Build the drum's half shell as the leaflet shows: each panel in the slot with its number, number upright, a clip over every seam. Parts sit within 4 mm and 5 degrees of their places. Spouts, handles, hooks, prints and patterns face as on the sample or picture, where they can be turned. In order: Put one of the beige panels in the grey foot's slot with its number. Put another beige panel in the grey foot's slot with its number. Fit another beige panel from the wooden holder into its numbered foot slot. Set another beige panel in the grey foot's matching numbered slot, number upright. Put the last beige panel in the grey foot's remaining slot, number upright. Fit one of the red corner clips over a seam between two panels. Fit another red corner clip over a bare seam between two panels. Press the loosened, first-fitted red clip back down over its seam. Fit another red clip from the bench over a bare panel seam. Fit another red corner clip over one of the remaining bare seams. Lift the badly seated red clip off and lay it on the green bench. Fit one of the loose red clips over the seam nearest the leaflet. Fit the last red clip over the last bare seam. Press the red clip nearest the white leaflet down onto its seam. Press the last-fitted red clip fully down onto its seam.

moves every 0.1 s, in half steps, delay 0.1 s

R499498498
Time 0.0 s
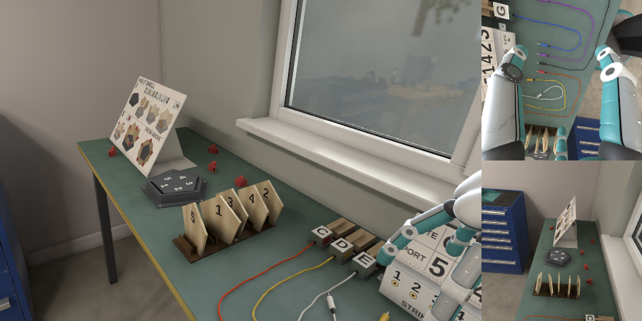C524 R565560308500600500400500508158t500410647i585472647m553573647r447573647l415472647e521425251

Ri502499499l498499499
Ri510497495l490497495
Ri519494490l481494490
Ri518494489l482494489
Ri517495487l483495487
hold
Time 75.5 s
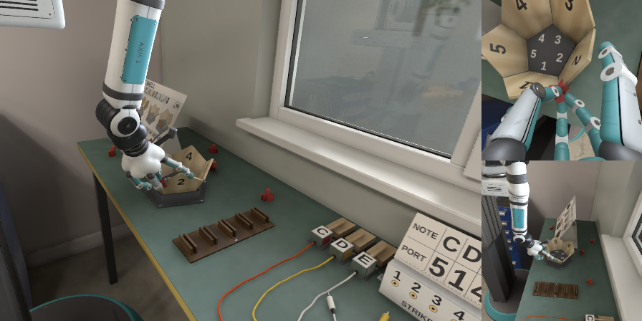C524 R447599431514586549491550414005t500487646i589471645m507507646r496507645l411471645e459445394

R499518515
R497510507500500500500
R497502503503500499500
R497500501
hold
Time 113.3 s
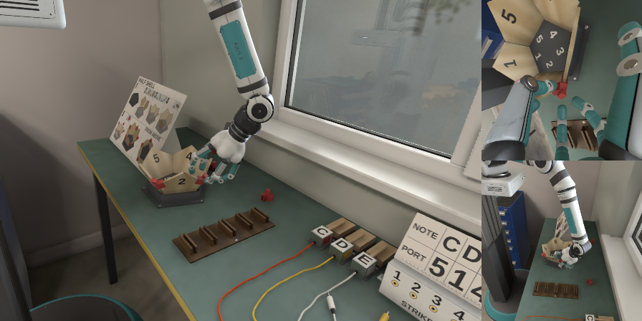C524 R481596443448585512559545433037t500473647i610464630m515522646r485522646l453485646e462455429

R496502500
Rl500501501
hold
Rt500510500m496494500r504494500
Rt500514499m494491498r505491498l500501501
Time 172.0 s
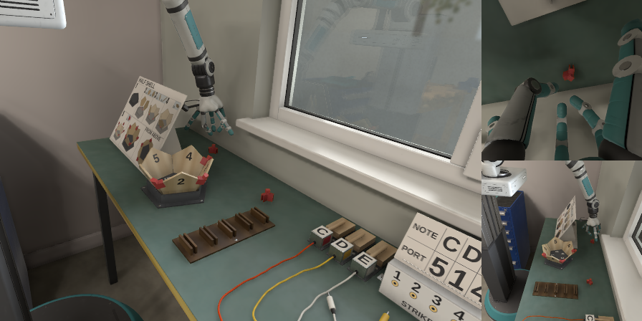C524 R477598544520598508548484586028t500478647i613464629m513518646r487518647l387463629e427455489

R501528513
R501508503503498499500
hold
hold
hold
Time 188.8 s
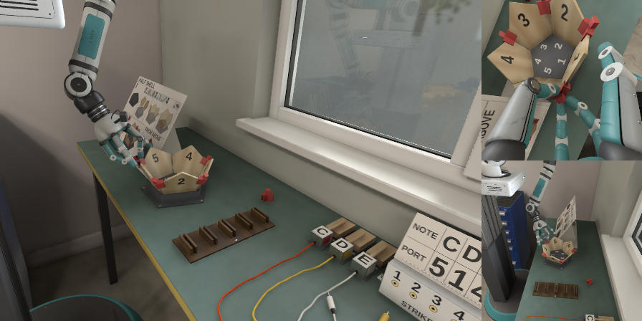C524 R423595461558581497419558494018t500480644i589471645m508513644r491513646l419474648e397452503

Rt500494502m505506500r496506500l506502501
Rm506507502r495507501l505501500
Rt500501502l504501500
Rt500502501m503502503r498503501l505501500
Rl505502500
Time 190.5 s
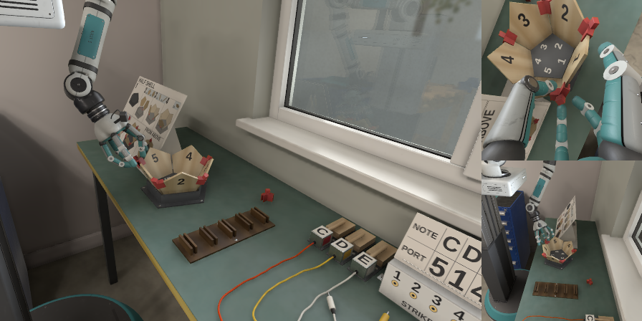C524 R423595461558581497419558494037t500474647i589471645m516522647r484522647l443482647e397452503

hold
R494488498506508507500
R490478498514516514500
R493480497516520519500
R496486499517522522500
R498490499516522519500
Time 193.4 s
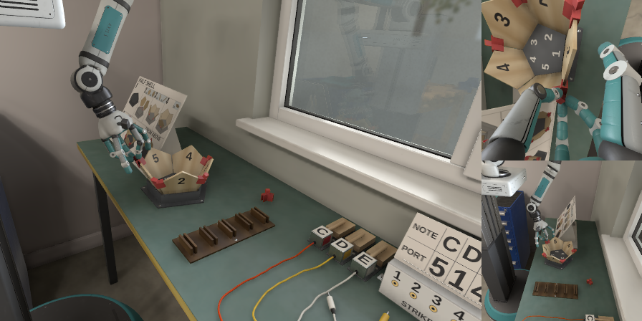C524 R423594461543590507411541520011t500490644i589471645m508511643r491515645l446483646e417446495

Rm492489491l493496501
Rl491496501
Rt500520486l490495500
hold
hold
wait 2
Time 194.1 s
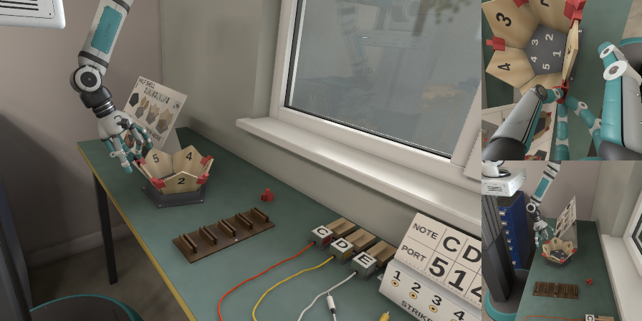C524 R423594461544590508411542520010t500491645i589471645m507511642r491514644l442480647e416446495

hold
R498502495496502505500
R499502497492504505500
R499500497486510510500l504505500
R498496499479514516500l506507500
R498494499476514517500l508509500
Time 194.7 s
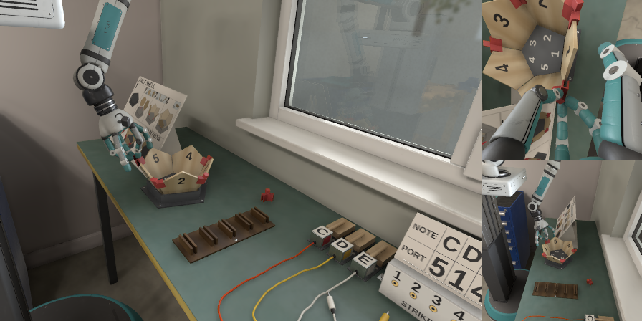C524 R422594462541591501411540520010t500491645i589471645m507511642r491514644l443480646e415444495

R496492499481512516500l505508501
R494494498488508510500l499503502
Rm493488491l494498502
hold
R496498494499502504500l488490501
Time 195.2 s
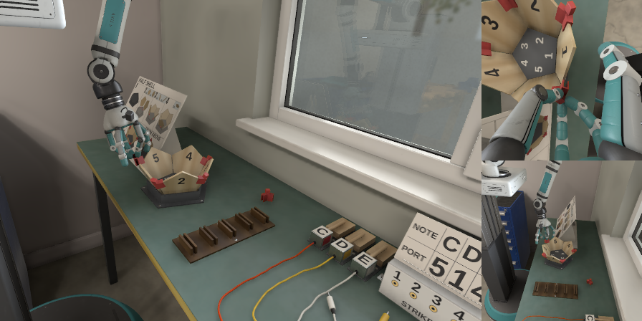C524 R422593462534593489409536522010t500491645i589471645m507511642r491514644l452489646e414436494

Rl487486500
R497498492l487484500
Rl488484500
Rl488484500
R496498494499502502500m493490492l487487500
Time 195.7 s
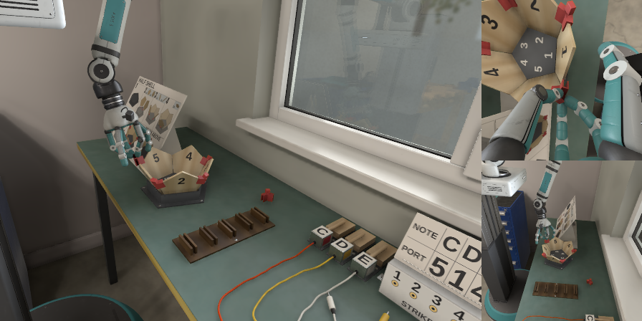C524 R422593462534594489409535522009t500491645i589471645m507510642r491514644l452482645e414436494

R492494493501496496500
R489490489505490491500
R488492487507484488500
R492498488508480484500l498510501
R495502490509478482500l504514502
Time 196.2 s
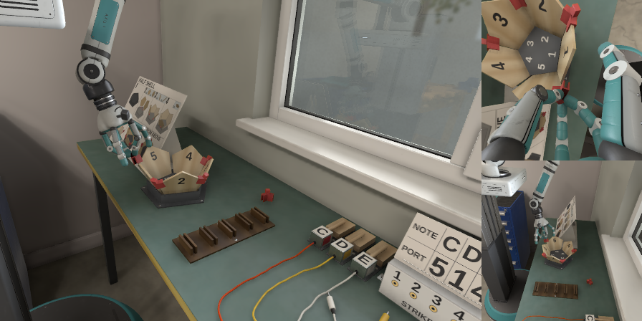C524 R420591461542591497410541514008t500492644i589471645m508509641r491514644l442470645e411439496

R497504490511478483500l507515502
R497504490512482485500t500517488m492490492l508515502
R497502492511488489500m492489491l502511500
R498500495508494495500l497500499
hold
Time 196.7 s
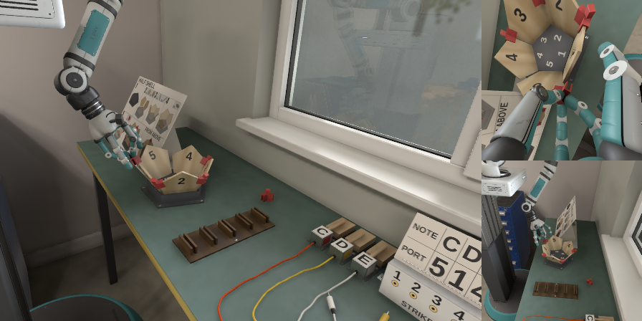C524 R420592460552584513415552504008t500493644i589471645m508510641r490514644l449488647e406452500

hold
hold
Rt500505497i521493487m500501502r502497499l451481490
Rt500515489i517494490m495494496r508489493l449481488
Rt500523482i506498497m490488491r512483487l466487491
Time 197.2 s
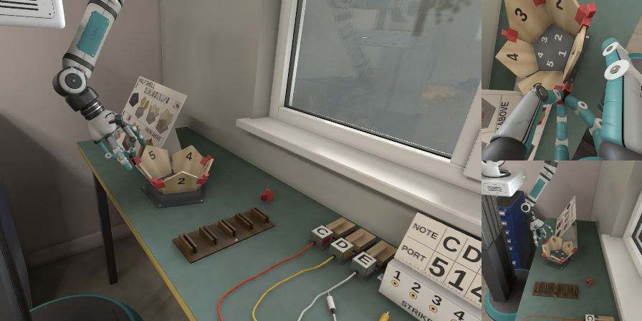C524 R420592460552584514415552505009t500493644i600468639m508510642r490515645l419475647e407453500

Rt500518486i494502504m493491493r509486490l497499499
Rt500516488m494492494r508487491
Rt500519486i493502504m492490493r509485490l507502504
R501498498500500500500t500522482i493502504m490487490r511482487l506502503
R504496501497502503500i493502504l505502503
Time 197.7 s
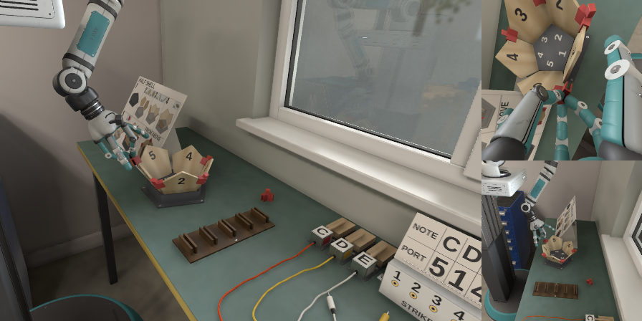C524 R420592460552584514415552505008t500493644i596469641m507510642r491514644l406469642e407453500

R507494503493504508500i494502503l504501502
R509494504492506510500t500522483
R509494504492506510500
R507496505493504506500
R506498502496502505500
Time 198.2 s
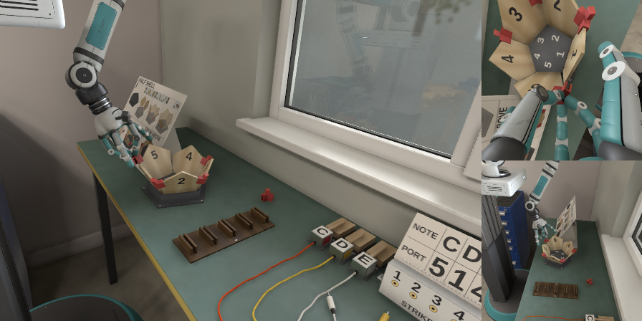C524 R422591461546589505411545505007t500494644i590471645m507510642r491514644l410471645e412445497

R506500502496502505500
R506500500496504505500
R506500502
Rm491486489
R504500501
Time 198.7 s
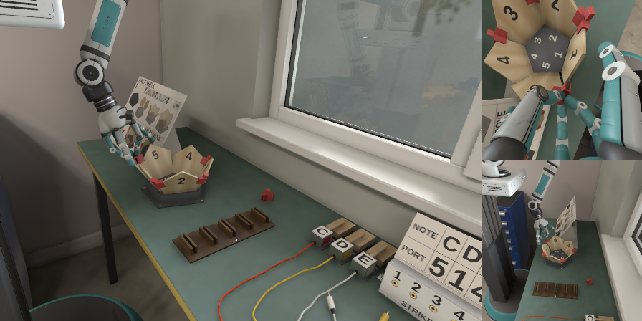C524 R422591461542591501409542505007t500494644i590471645m507510642r491514644l410471645e414441495

hold
R504500500500500500500
R502498501499502502500
R498496499497502501500
R498494499495504502500
R497494497492506505500
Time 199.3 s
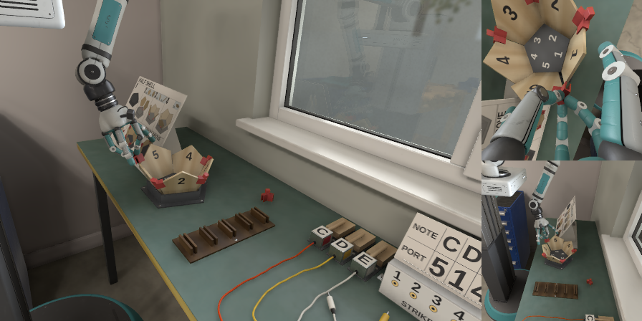C524 R422591462541591500409541505007t500494644i590471645m507510642r491514644l410471645e414439495

R497496497492506505500
R497498497492506503500
R500500496495504502500t500520484m491494493r510480486
R501502496497502503500m490496494r510479486
hold
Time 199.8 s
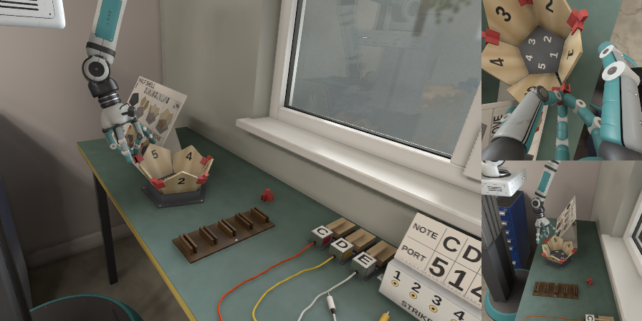C524 R422591462537592492408538506004t500494643i590471645m507503639r491515644l410471645e413436494

hold
Rm489497494
hold
Rm489498494r509478485
hold
Rm488499494
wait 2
R500502496503506499500m487500495r509477484
R500504494506510500500
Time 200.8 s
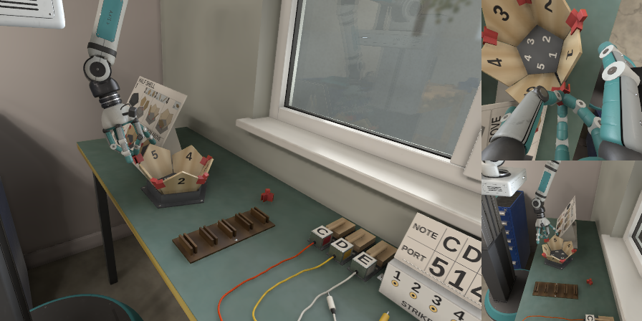C524 R422591461536593491407537506004t500494643i590471645m507503639r491515644l410471645e413436494

R500504494506510500500
R500504494506510500500
R500504496506510500500t501520484m487500495r509475483
R500502496504510500500
hold
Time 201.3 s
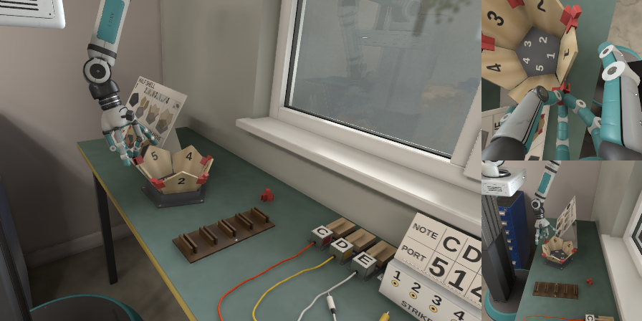C524 R422592461536593493408537515005t500494643i590471645m508504640r492515644l410471645e415437494

R500500496502504501500t501520484m486502495r508474482
Rt501520484
Rt502520484r508473482
Rt501506494m501505500r501491494
Rt500490499m504506500r496506499
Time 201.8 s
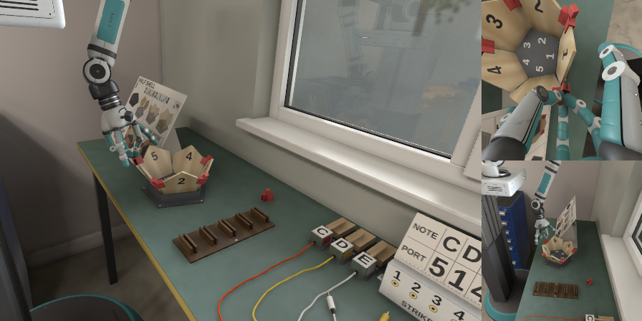C524 R422592461536593494409537518005t500494643i590471645m508504640r492516644l410471645e415438493

Rm504506500
Rt500489499m505506500r496506499
Rt500488502m505507501r494506502
Rt500491504m506512505r496503503
R501500498m503509505r498500503
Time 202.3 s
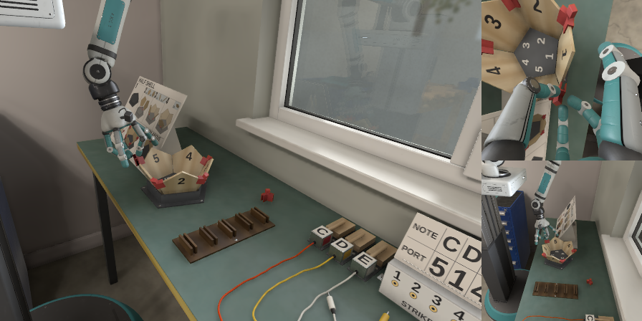C524 R422592460536593493409536518025t500480642i590471645m513512639r487522643l410471645e416438493

Rt500497502m500505504r499498502
Rm499502503r500498501
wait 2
Rm500500501
hold
R498496499
R493490502502502501500
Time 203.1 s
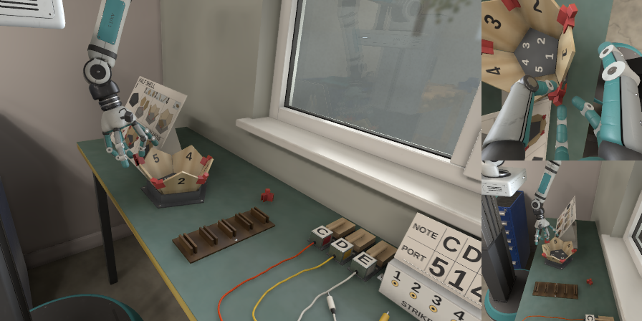C524 R422592461536593493409536518036t500474646i590471645m516522647r485522646l410471645e416438493

R488484504504506500500
R487480506505506498500
R489482506503506497500
R492488503
hold
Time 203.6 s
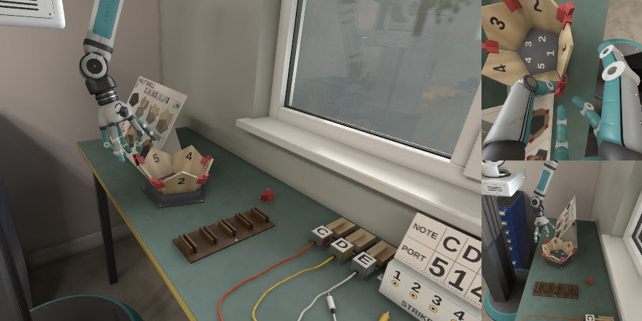C524 R420589463537593494410537523036t500474646i590471645m515521647r485522646l410471645e410434495

hold
R501500496
Rl505502501
Rl510503503
Rl517505506
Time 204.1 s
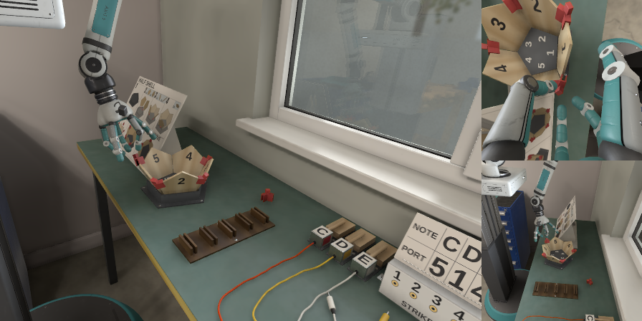C524 R419588463537593494410537524036t500474646i590471645m515521647r485522646l412471645e410433495

Rl517505505
Rl514505503
Rl509503501
Rl507503500
Rl507502500
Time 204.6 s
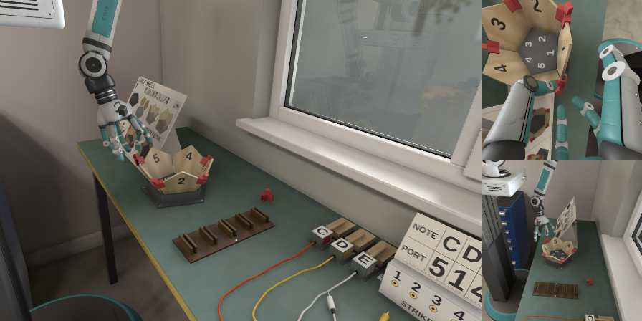C524 R419588463537593494410537524036t500474646i590471645m515521647r485522646l433478651e410433495

Rl506502499
Rl506502499
Rl505502499
Rl505502499
Rl505502498
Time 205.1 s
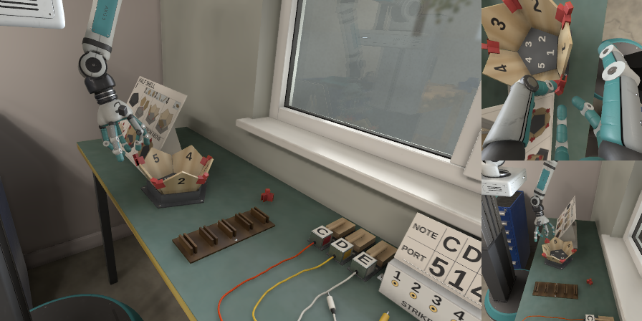C524 R419588463537593494410537524036t500474646i590471645m515521647r485522646l443482650e410433495

Rl505501498
Rl505501498
Rl504501499
hold
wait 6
R503506497502498501500
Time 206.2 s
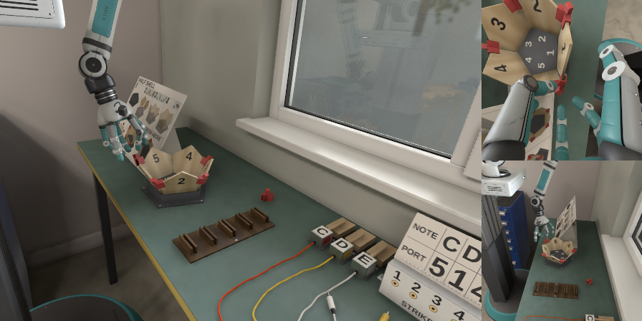C524 R419588463537593494410537524036t500474646i590471645m515521647r485522646l451484647e410433495

R508512497504498500500
R510514497504498500500
R509514499503496499500
R507516498503496499500
R508514497504498500500
